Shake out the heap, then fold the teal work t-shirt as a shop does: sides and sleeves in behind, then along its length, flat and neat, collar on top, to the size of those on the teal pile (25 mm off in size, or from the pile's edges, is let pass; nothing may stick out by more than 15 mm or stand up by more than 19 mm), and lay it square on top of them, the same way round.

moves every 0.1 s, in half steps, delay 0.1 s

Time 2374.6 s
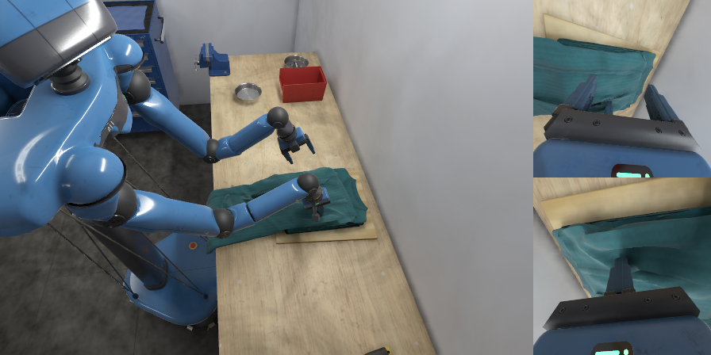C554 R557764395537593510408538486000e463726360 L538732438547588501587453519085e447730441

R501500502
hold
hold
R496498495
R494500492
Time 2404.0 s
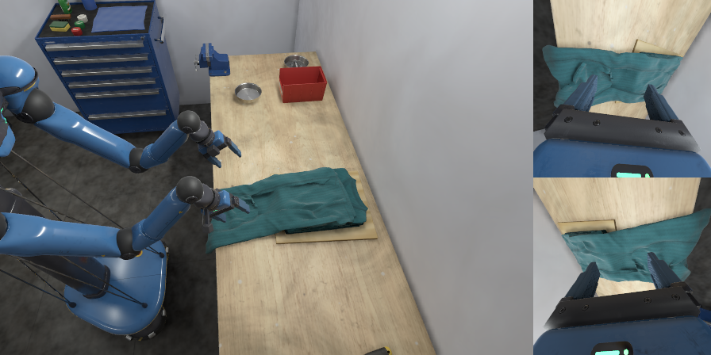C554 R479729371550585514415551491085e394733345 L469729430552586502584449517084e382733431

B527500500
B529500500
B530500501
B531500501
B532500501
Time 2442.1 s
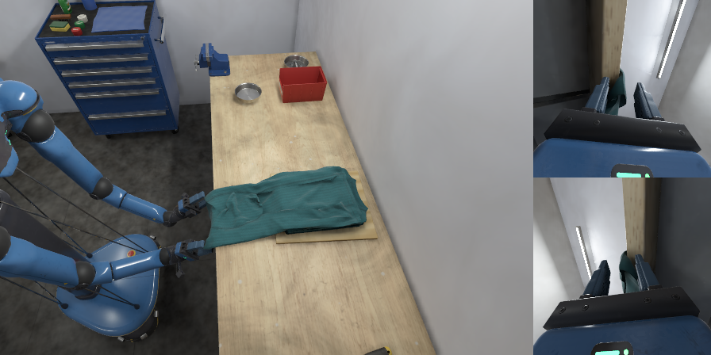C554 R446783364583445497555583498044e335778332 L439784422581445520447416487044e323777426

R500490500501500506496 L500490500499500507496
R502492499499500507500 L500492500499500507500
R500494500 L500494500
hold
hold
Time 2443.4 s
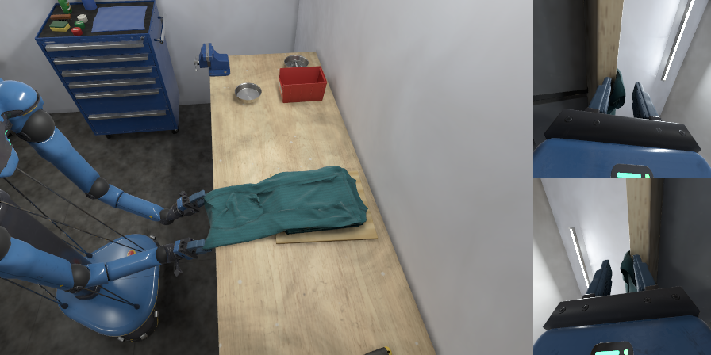C554 R446781364586450497550586498040e331778330 L439781422584450521451413488040e319778427

R504498500500500504500 L504498500500500504500
R504500500500500504470 L504498500500500504470
R504498500500500504500 L503500501498500505500
R504498500500500504476 L503500501498500505490
R502500499500500504500 L502500499500500504495
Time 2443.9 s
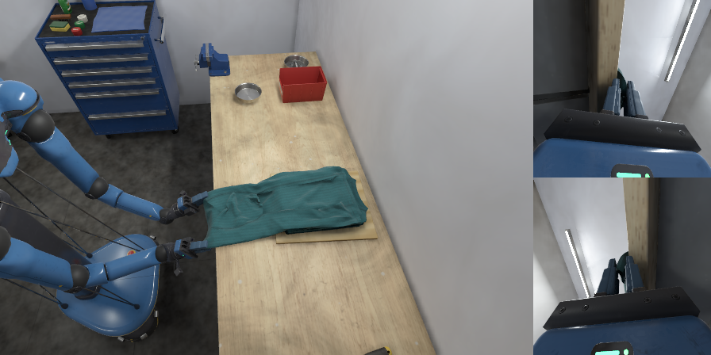C554 R447781364589454497546589499010e330778330 L440781422586454521455411489009e318778427

R502500499500500504500 L502498499499500503495
L500498500499500503495
R500500500 L500500500
L500500500500500500500
hold
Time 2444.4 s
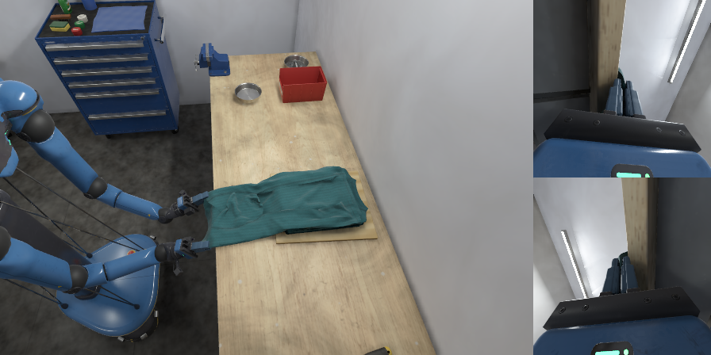C554 R448781364590456497544590499006e329779329 L441781422587456521458410489007e317778427

hold
hold
hold
hold
hold
hold
L500500500
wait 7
R500496500500500504500 L501496502499500503500
R500494500500500509500 L501494502497500508500
R500490500503500514500 L501490502496500515500
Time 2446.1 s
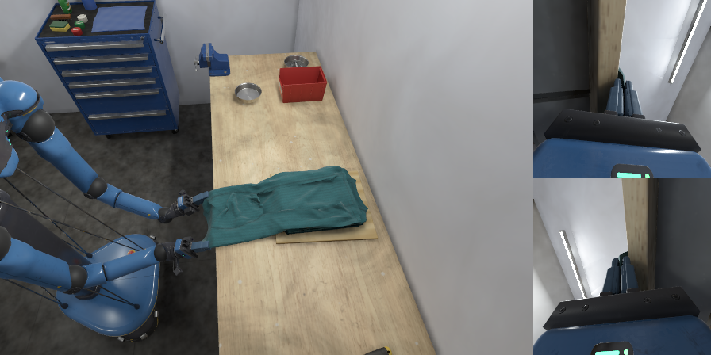C554 R448780364591458497542591498006e329779329 L441781422588458521459409490007e316778428

R500484500502502517500 L500486500495500518500
R500482500501500520500 L502482499495500518500
R502482499501500520500 L503482501496500520500
R502480499501500520500 L503480501496500520500
R503480501501500520500 L503478501495500518500
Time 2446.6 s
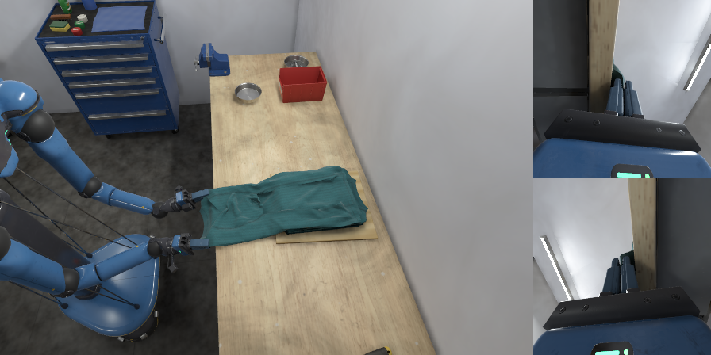C554 R448776363597475496525597499006e323779326 L441777423594474523475403494007e310779429

R503478501501500520500 L504476500495500518500
R503476501501500520500 L504476500496500520500
R505476502501500520500 L507476501496500520500
R508474503501500520500 L508474503495500518500
R510472502501500520500 L510472502494498519500
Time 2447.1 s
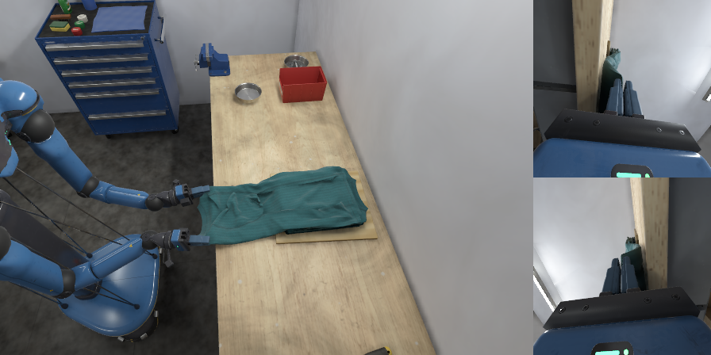C554 R449770364600493496507600500006e322779326 L443770423597492524492400498007e309779429

R510472502501500520500 L510472502496500520500
R509476500501500515500 L509476500497500517500
R504484500501500511500 L506484499497500512500
R503490501 L504492498
L500496500
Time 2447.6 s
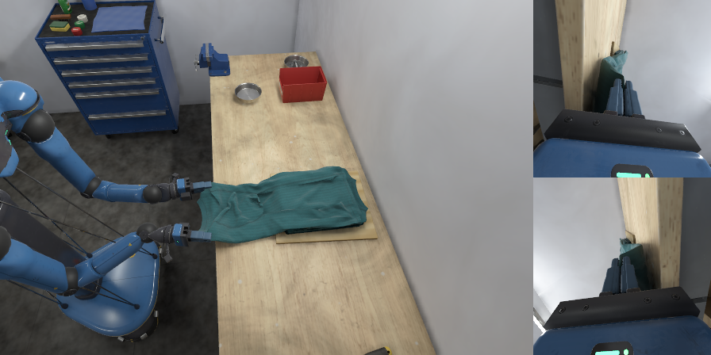C554 R451764364600507496493600501006e325779328 L445764423597507524507400502007e313779428

hold
hold
hold
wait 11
R502490499500500504500 L501490502499500503500
R504480498500498509500 L504478503499502507500
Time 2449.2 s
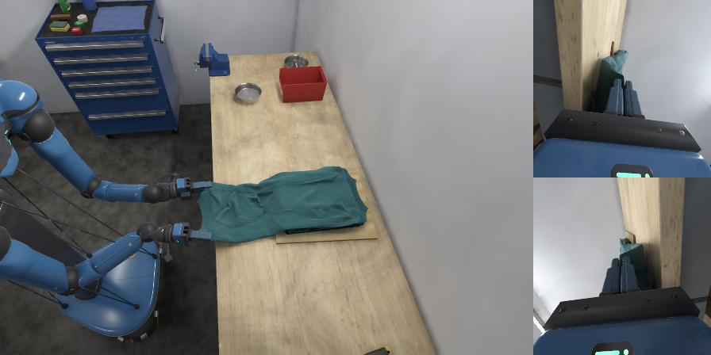C554 R452764364600507496493600501006e326779328 L445764423597507524507400502007e313779428

R506468499501498511500 L506466504497504512500
R509460500500496513500 L509458505496504515500
R512456501499496516500 L511456504496504515500
R512456501500496518500 L511458504497504517500
R514456502502496517500 L511458504497504517500
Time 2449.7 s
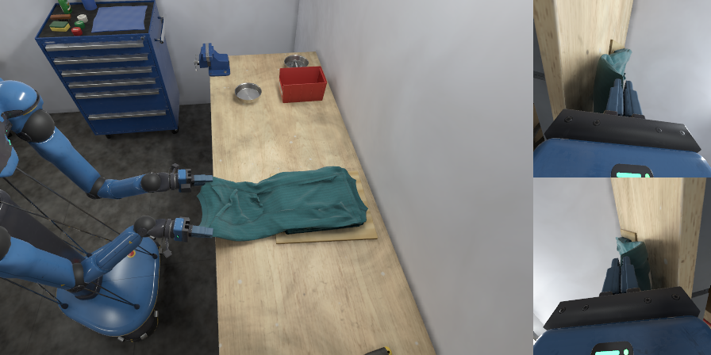C554 R454754364598520499480598500006e332778331 L447754424596520520519402504007e320778427

R514458502501496515500 L512456503496504515500
R515458504500494513500 L514456502497504512500
R517456503499494512500 L515456504499502512500
R519456502499496512500 L518456505499502512500
R520456504499496512500 L520458504498502510500
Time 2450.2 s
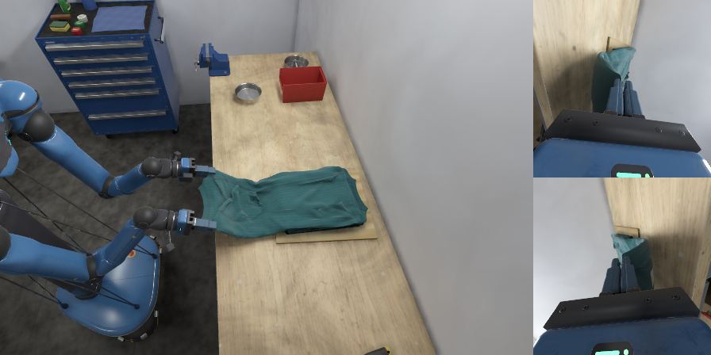C554 R458742365594533503467595499006e346774336 L451742425593532517532405505007e334774425

R521458503499496512500 L522458505498502510500
R524460504501496511500 L522458505497502512500
R526460503500496509500 L522460505497502512500
R526460503500496509500 L524462504498502510500
R526462503498496510500 L525462506500502509500
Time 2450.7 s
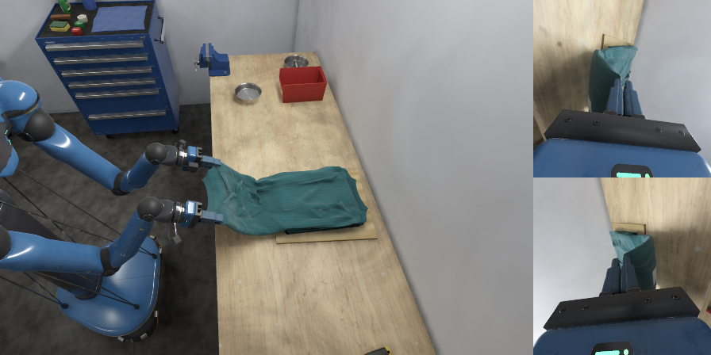C554 R465731366590542507458591497006e361767341 L458731426590542514542409507006e351766425

R529464504500496509500 L528464507500502509500
R531466505500498509500 L529464506497502508500
R531466505499498507500 L529466506497502508500
R531466505499496507500 L530466507499502507500
R533468504499496507500 L530468507499502507500
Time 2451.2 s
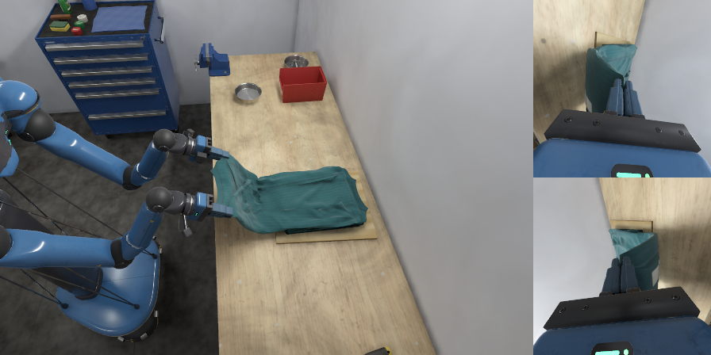C554 R474721367586549509451587495006e375756345 L466721428586550512549413507006e365756425

R529474504499498507500 L527474505499500507500
R520482504 L520482504500500504500
R509490500 L508490503
R502494499
hold
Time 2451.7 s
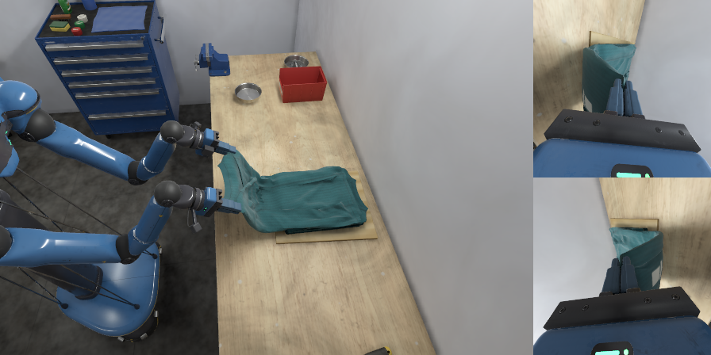C554 R479717368584553510447585494006e383748346 L471716429584553511553415507006e373748426

hold
hold
hold
hold
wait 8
B502500500
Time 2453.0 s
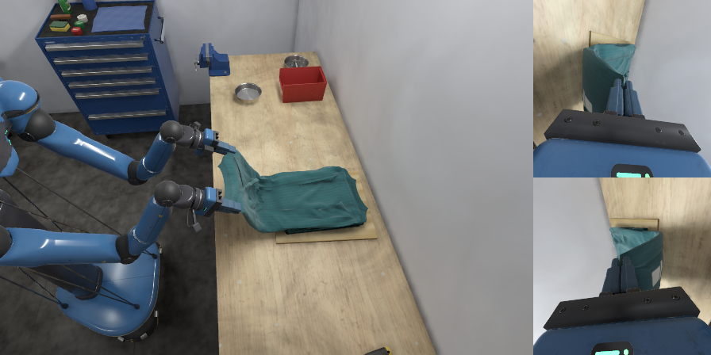C554 R479716368584553510447585494006e383748346 L471716429584553511553415507006e373748426

B507500500
L502500499 B512500500
B515500500
B519500500
B523500500
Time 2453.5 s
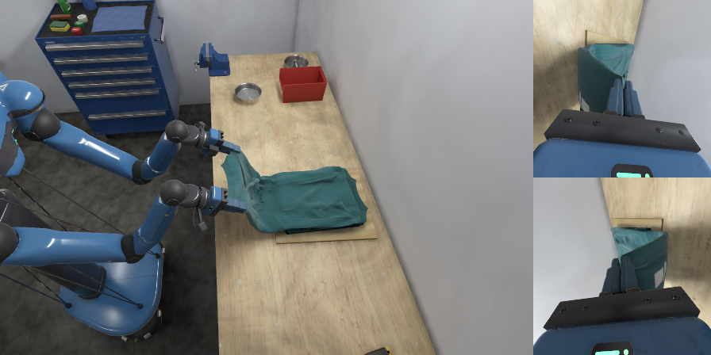C554 R485716369584553510447585494006e388748347 L477716430584553511553415507006e377748426

B526500500
B528500500
B529500500
B530500500
B532500500
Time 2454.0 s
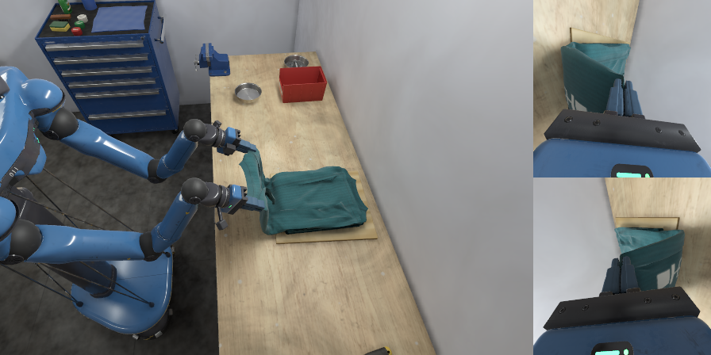C554 R500716371584553510447585494006e402748349 L492716432584553511553415507006e391748428

B532500500
B530500500
B529500500
B528500500
B525500500
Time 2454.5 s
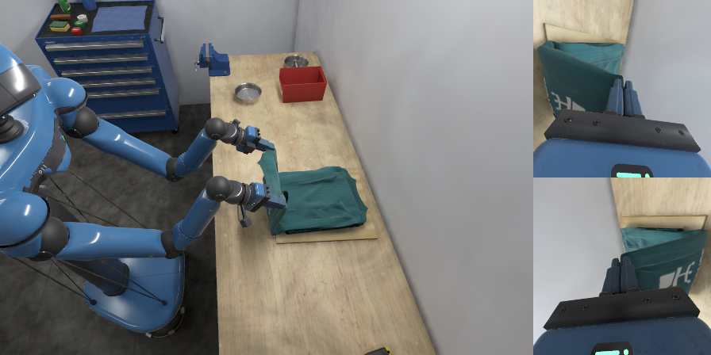C554 R517716373584553510447585494006e419748351 L509716434584553511553415507006e408748431

B521500500
B517500500
B514500500
B510500500
B505500500
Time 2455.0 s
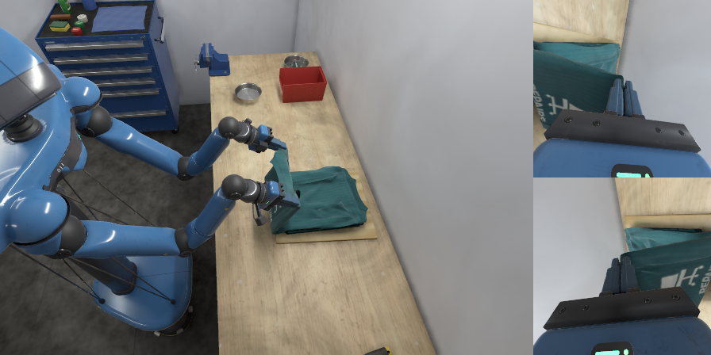C554 R527717375584553510447585494006e430748353 L519716435584553511553415507006e419748432

hold
hold
hold
hold
hold
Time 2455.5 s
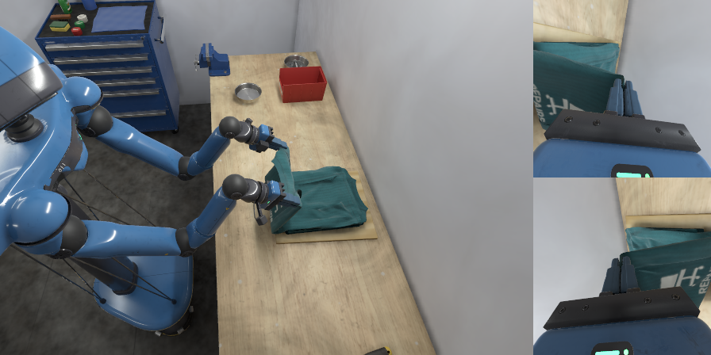C554 R527716375584553510448585494006e431748353 L519716435584553511553415507006e421748432

hold
hold
hold
hold
hold
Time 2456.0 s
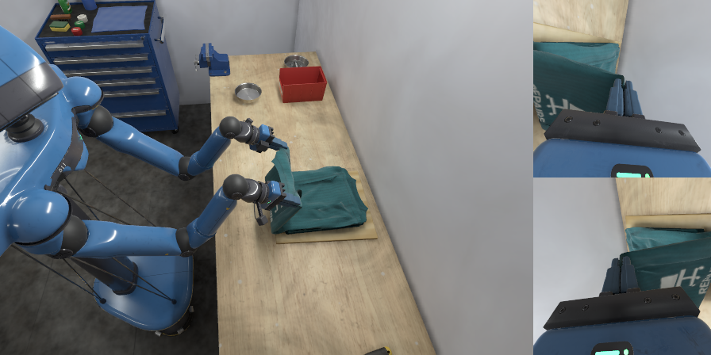C554 R527716375584553510447585494006e431748353 L519716435584553511553415507006e421748432

hold
B501500500
B504500500
B508500500
B513500500
B518500500
B522501501
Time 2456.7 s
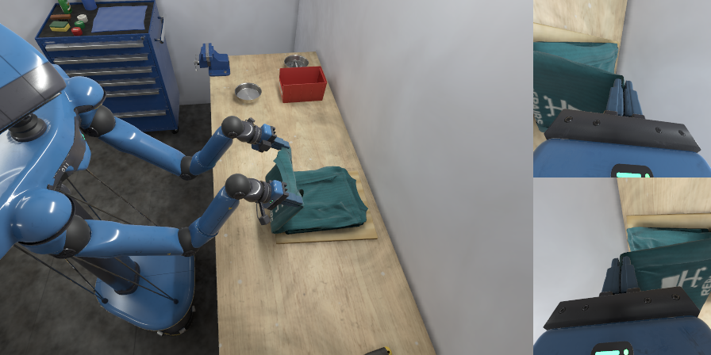C554 R530716375584553510448585494006e435748353 L522716436584553511552415507006e424748433

B525501501
B528500500
B530500500
B530501501
B530501501
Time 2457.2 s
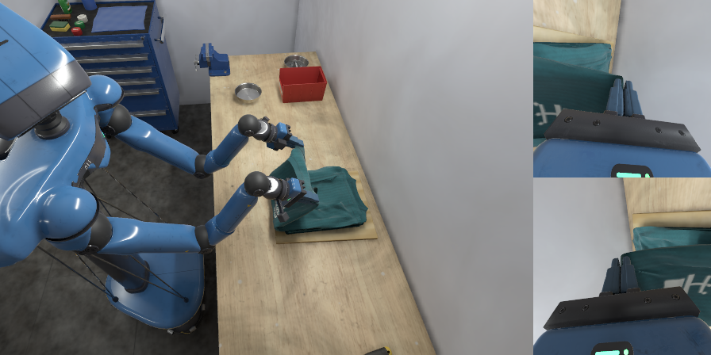C554 R544716378584553510448585493006e449748356 L536716439584553511553415507006e438748435

B530500500
B528500500
B525501501
B522501501
B518500500
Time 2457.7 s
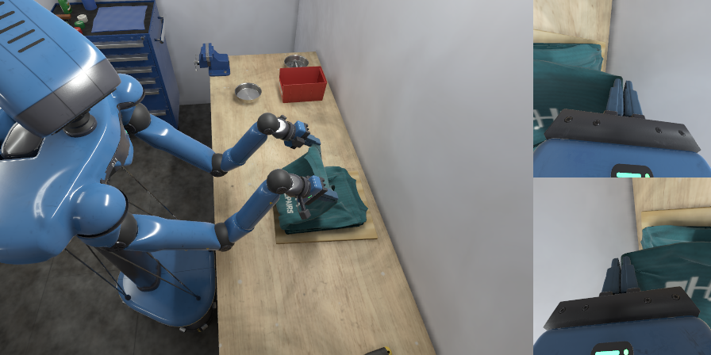C554 R560717381584553511447585493006e464748358 L552717441584553511553415507006e453748438

B514500500
B509500500
hold
hold
hold
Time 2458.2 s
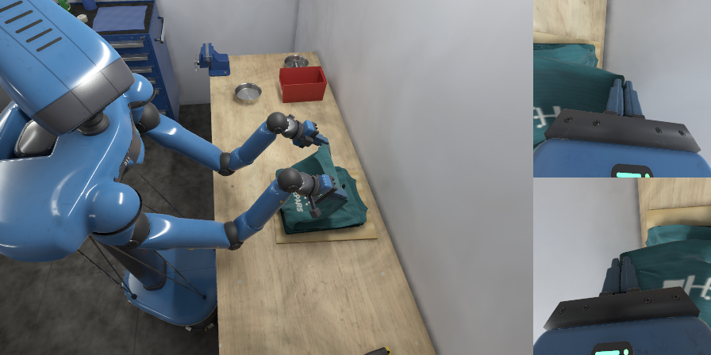C554 R567717382584553511447585493006e471748359 L559717442584553511553415507006e460748439

hold
hold
hold
hold
hold
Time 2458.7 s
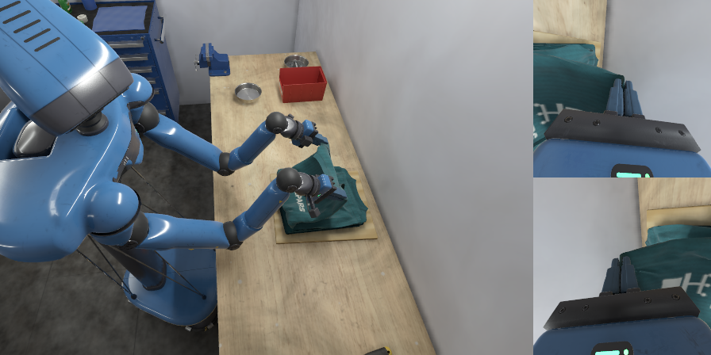C554 R567716382584553511447585493006e471748359 L558716442584553511553415507006e460748439

hold
hold
hold
hold
hold
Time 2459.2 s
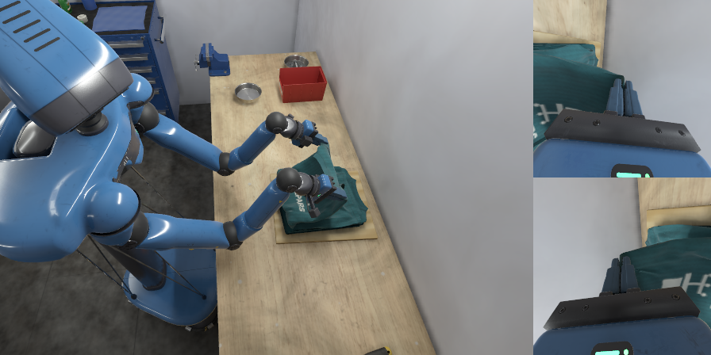C554 R566716382584553511447585493006e471748359 L558716442584553511553415507006e460748439

hold
R503504501501500502500 L503504501499500503500
R510510502500500504500 L508510503500500504500
R517516503499500507500 L513516505499500507500
R520522504497498508500 L518522505499498507500
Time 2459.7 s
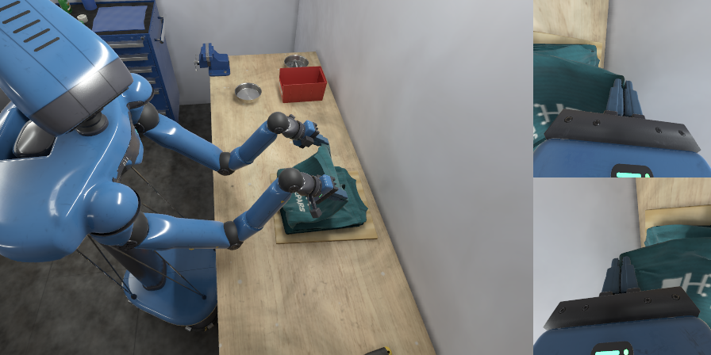C554 R568718382583555511445584493006e471748359 L559718443583555511555417507006e460748439

R520524504498498510500 L520524504500498509500
R519524502500500509500 L517524503498500510500
R519524502500500509500 L515524504498500510500
R518526505498498510500 L516526506498500510500
R518524505498498510500 L518526505498500510500
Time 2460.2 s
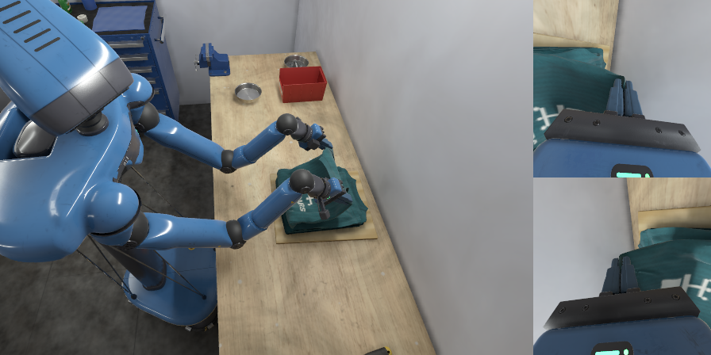C554 R574725383577562511438578492006e474745359 L565725444577563511562422509006e462745440

R517524503498500510500 L517526503498498510500
R517526503499500512500 L517526503499498512500
R517526503499498512500 L515526504499500512500
R516526501499498512500 L515524504499500512500
R516528501497500512500 L514526502499500512500
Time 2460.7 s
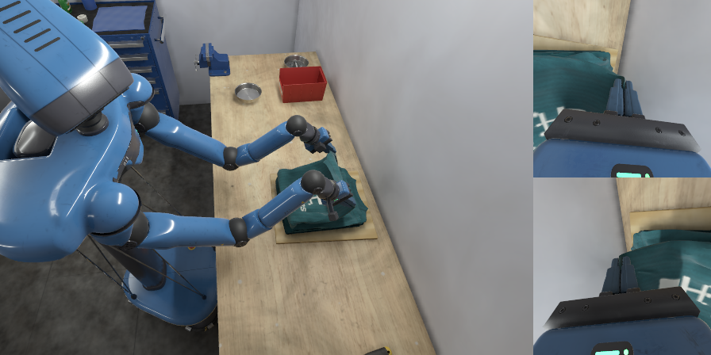C554 R579733384570570511430571490006e477741359 L570733445570570511570429510006e465741441

R517526503497500512500 L512528503497500512500
R515528504499500512500 L513528505497498512500
R512528503499500512500 L512528503499498512500
R512528501497498512500 L512526503499500512500
R512528501497498512500 L512528501497500512500
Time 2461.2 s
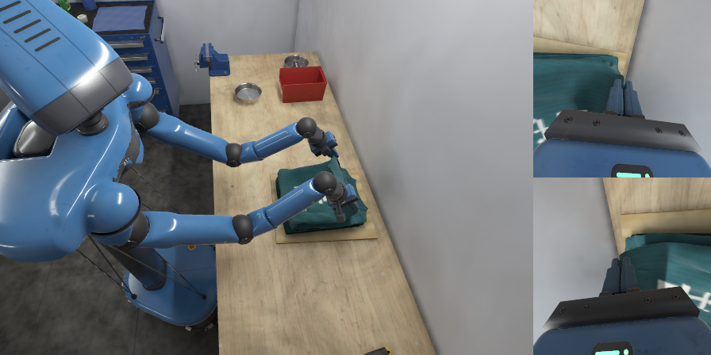C554 R583741385561579509422562488006e481736359 L574741446561578510577438512006e469736441

R512528501499500512500 L510528502497498512500
R510522502500500509500 L508522503498498510500
R505514502499500507500 L505514502499500507500
R502506499 L502506499
R500500500
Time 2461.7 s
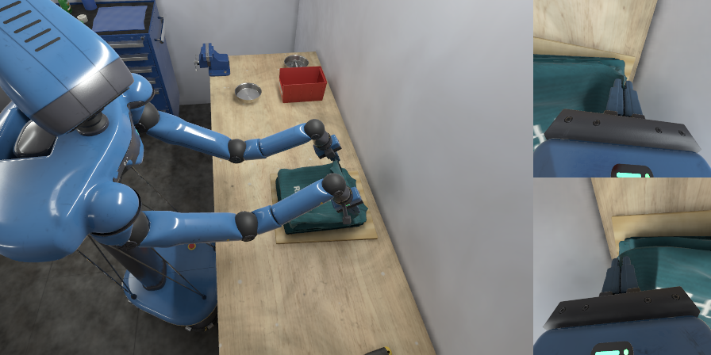C554 R586747385554584508417554487006e484730359 L576747446554584509583446513006e472731442

hold
L498500501
hold
hold
hold
hold
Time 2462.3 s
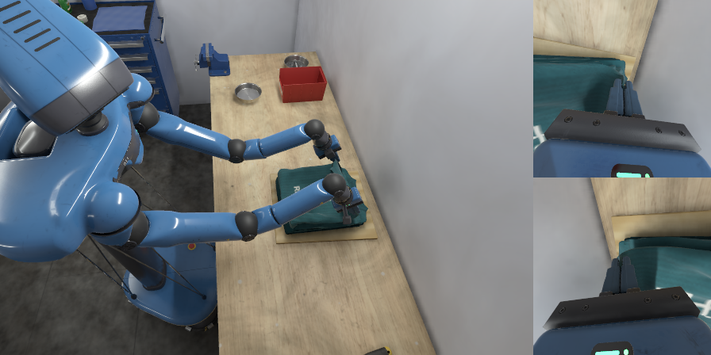C554 R586747385554584508417554487006e484730360 L576747446554584509583445513006e472731442

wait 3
R502502499 L503502501
R504506500499500503500 L507506501499500503500
R507508501 L512508501
R507512501499498503500 L514510502499500503500
R509514500 L512514503500500504500
R509512500499500503500 L514514502500500504500
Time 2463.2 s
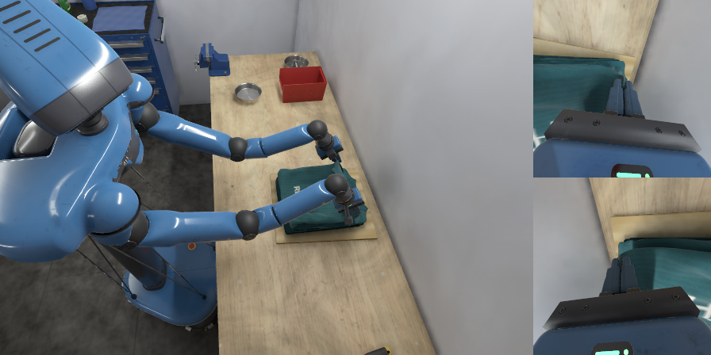C554 R587749385552585508416553486006e485728360 L579749447552585508584447514006e473728443

R509512500500500504500 L514512502499500503500
R510514502 L512514501499500503500
R509514500499500503500 L512514501499500503500
R509514500499500503500 L513514500499500503500
R509516500499500503500 L514514502499500503500
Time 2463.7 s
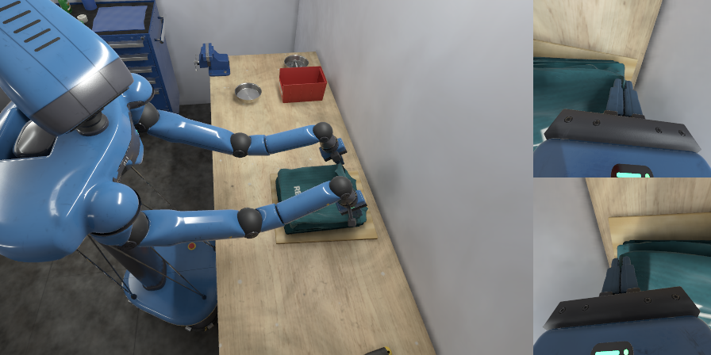C554 R590753386550586508415550486006e487724360 L582753447549587508586450514006e476722443

R507516501499500503500 L510516502500500504500
R507516501 L510516502
R509516500 L510516502
R507512501 L507512501
R504508500 L504508500
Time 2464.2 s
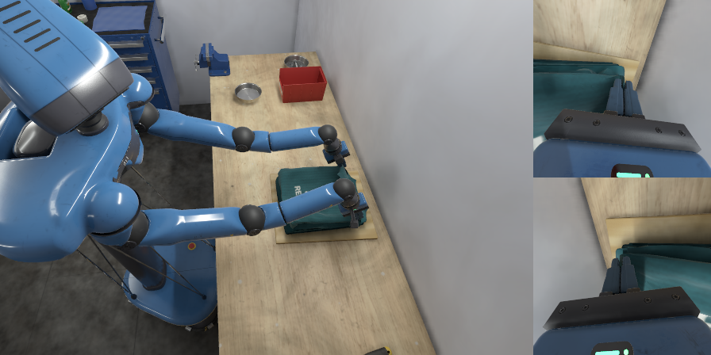C554 R593758386548588508414548485006e489719360 L586758447547588508587452514006e478714443

R502506499
hold
hold
hold
R498500501
hold
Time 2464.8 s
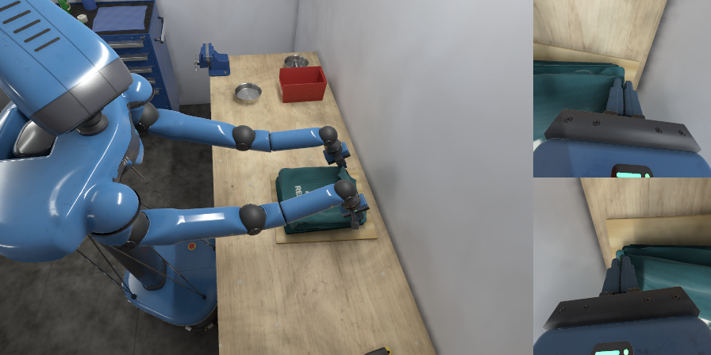C554 R594759386548587508414549486006e489719360 L586759447547588508587452514006e479713443

L500500500
hold
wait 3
R504496500500500500510 L503498501501500497505
R507494501501500497512 L507496501500500496512
R509494500 L509494500
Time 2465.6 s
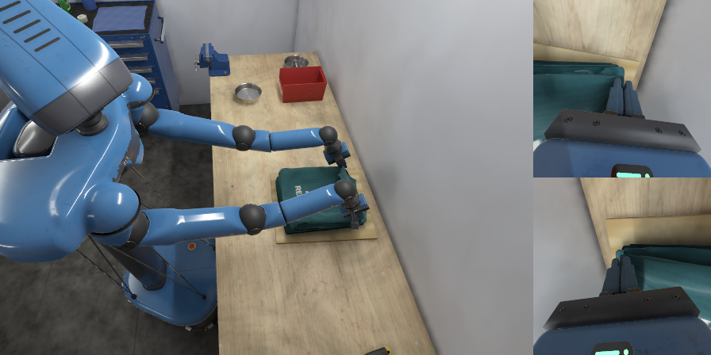C554 R594759386548587508414549485006e489718360 L587759448548587508586451514006e479713443

R509494500501502497522 L510492502501500497522
R510490502501502497500 L510492502500500496500
R508494503501500497508 L509494500500500496528
R512494503502500495500 L512494501502500495500
R514496502501500493506 L514494502501500493531
